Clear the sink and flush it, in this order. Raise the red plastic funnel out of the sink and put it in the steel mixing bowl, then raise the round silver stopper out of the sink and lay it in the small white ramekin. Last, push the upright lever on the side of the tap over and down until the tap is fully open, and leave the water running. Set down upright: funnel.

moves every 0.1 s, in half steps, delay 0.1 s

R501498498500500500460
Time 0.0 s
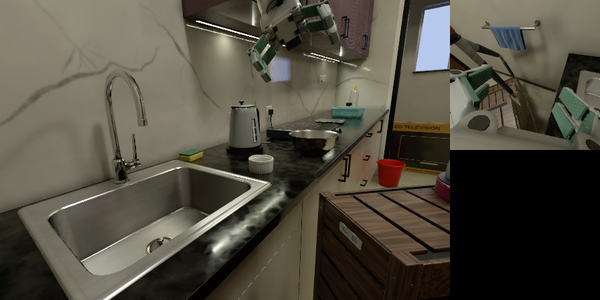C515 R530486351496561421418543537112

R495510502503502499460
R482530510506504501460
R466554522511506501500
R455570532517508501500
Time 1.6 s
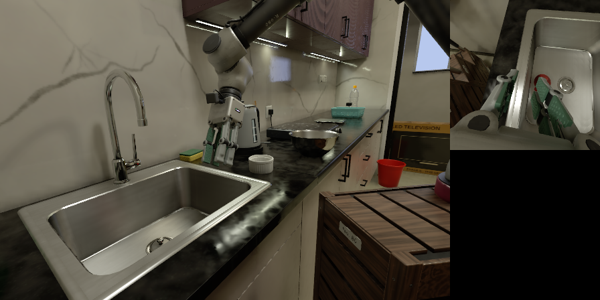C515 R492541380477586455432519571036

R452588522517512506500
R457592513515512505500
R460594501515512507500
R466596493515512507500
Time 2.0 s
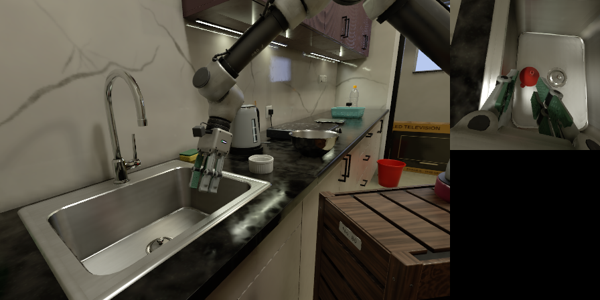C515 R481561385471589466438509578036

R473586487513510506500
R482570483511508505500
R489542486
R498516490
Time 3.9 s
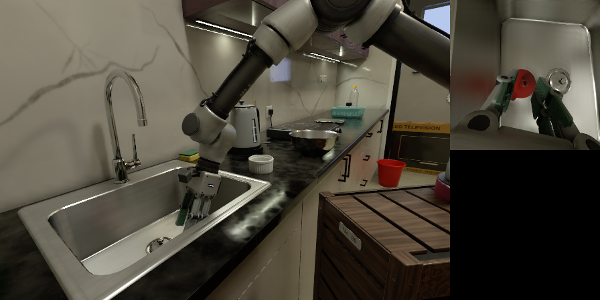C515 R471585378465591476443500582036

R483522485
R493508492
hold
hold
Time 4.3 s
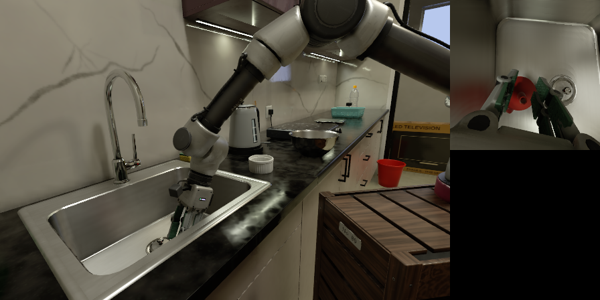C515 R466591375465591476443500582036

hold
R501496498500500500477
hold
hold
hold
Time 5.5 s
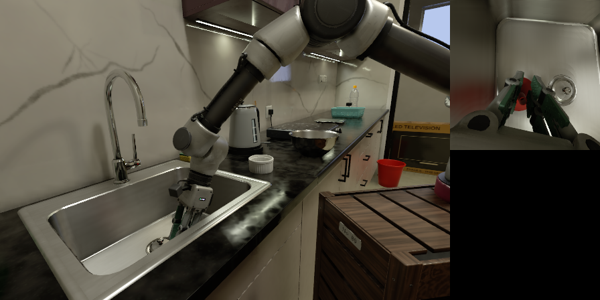C515 R466589376465591476444500583017

R522404534502512496500
R535400544502516496500
R543404550502518496500
R551412556502520496500
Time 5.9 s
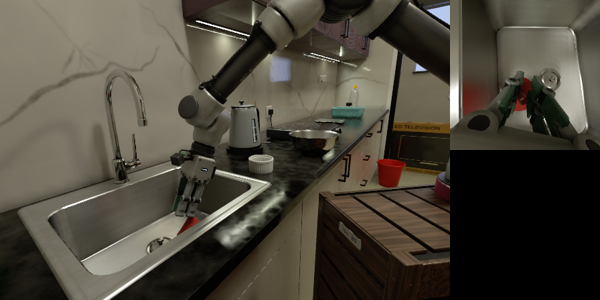C515 R470571382465591479451501587017

R555416558503520495500
R560422561503522495500
R564426562503522495500
R567430564502524496500
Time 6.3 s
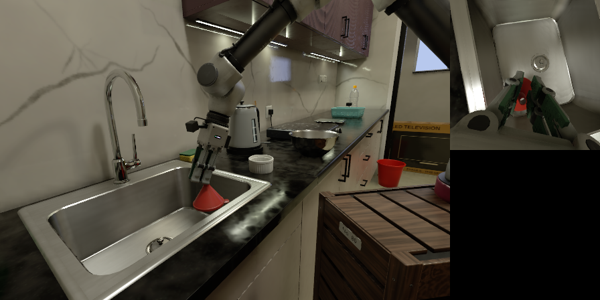C515 R481554395465592485464501593017

R569434565502524496500
R574440565502524496500
R577444566502526496500
R580448565502526496500
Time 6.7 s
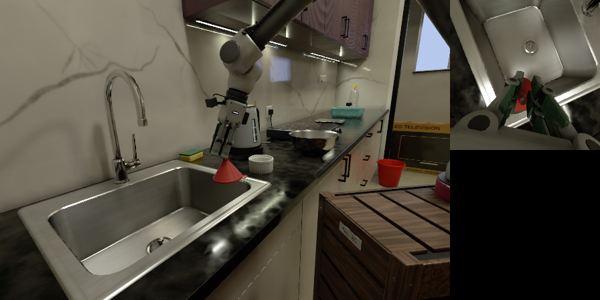C515 R495540408465593492480501598017

R582450566502526496500
R584454567503526499500
R585458568503526499500
R585460568503526499500
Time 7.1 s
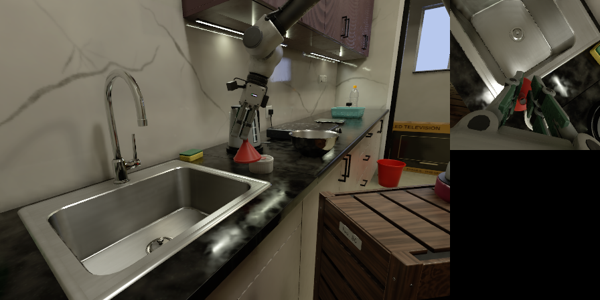C515 R512530423465594499499501600017

R585462568503526499500
R587466569503526499500
R587468569502526501500
R587472569502526501500
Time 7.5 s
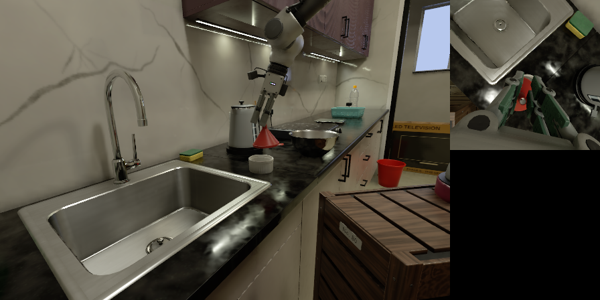C515 R527524436465593506515500599017

R589472570502524501500
R589476570502524501500
R589478570504524502500
R589484570504522502500
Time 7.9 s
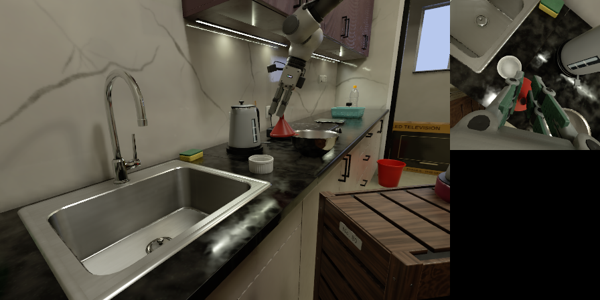C515 R545518450465593512532500595017

R591486570502520501500
R590492572501520503500
R588496571503520503500
R588506571504518502500
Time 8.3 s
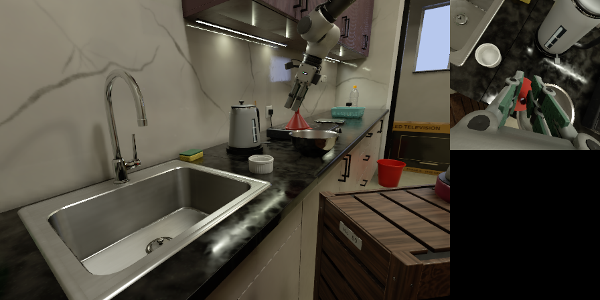C515 R566515467465592519548500588017

R585514570502516501500
R570524559502514501500
R552526544502510501500
R529516524
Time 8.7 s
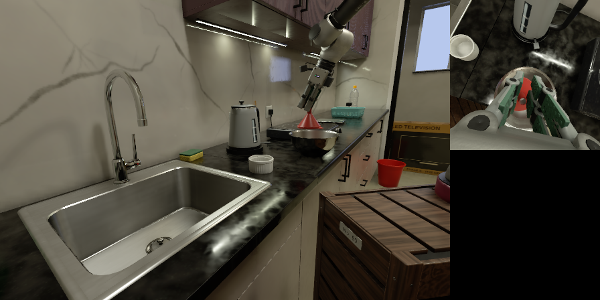C515 R582518482466591524557500582017

R509504509
hold
hold
hold
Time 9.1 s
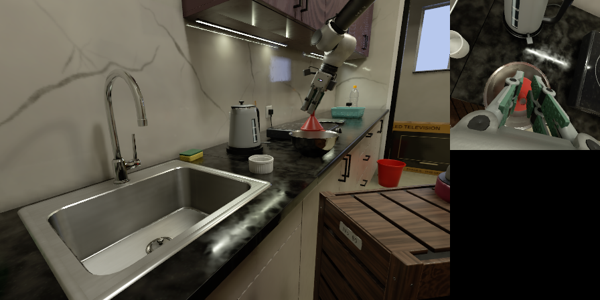C515 R586520485466591525559499581017

hold
hold
R499498497
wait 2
R499496497
hold
R501510498
R504532502
R505560503
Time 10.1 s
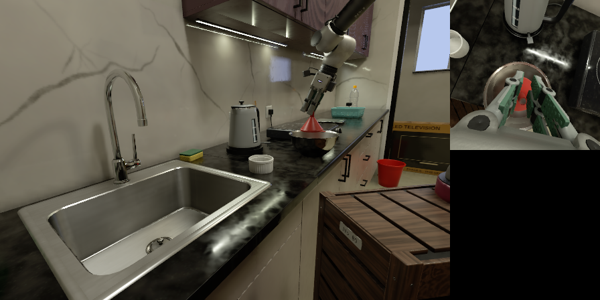C515 R586521485466591525559499581017

R505582503
R504584502
R503568499
R502546496
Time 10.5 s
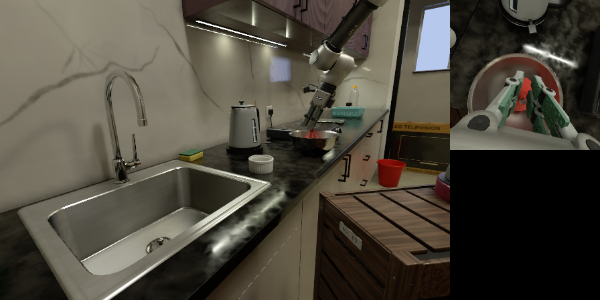C515 R586539486466591525559500581017

R501530498
R501516498
hold
hold
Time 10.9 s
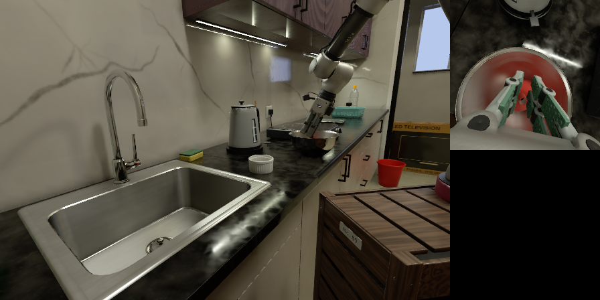C515 R586545486466591526559499581017

R500502496499500502533
hold
R502502496498500499500
hold
hold
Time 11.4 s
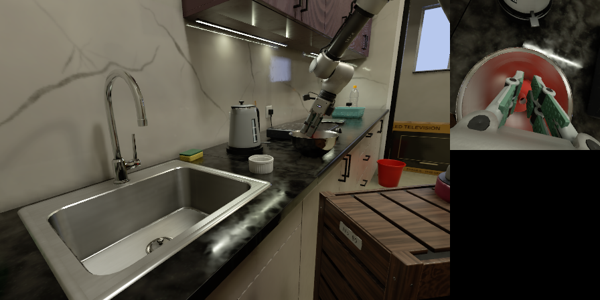C515 R586545486466591525559500581017

hold
hold
hold
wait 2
R504470495
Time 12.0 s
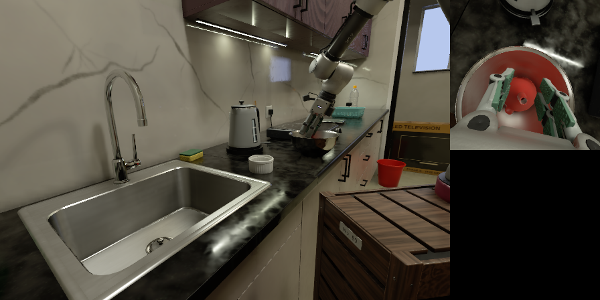C515 R587545486466591525559500581050

R507440490
R505416480500498500500
R493412468501496498500
R471418449501494498500
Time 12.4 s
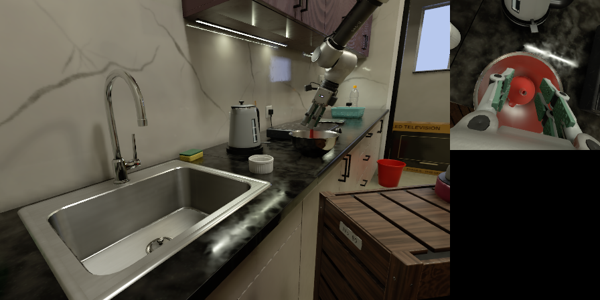C515 R588535484466591525559500581050

R447432434499492497500
R430450426498490499500
R421464424498488499500
R416480424498486499500
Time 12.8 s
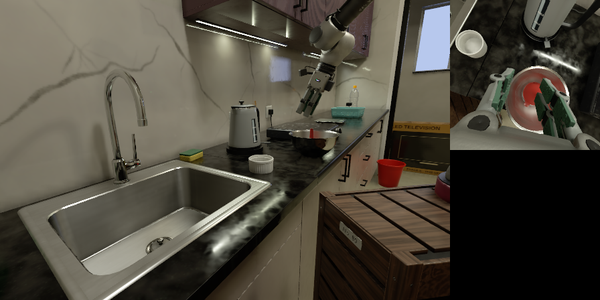C515 R578521472466591523554499584050

R414492423498486499500
R411504426498486499500
R410514428498486499500
R411524430498486499500
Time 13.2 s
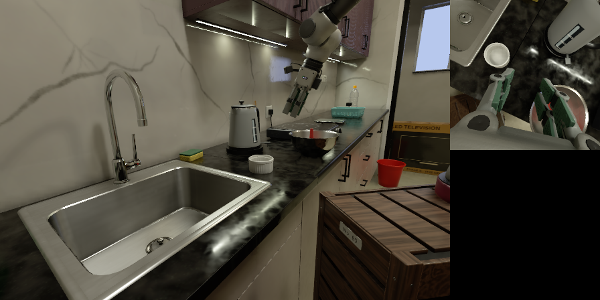C515 R560519456466592519546499589050

R413532431498484499500
R414538434498484499500
R413544436497484501500
R414548438497484501500
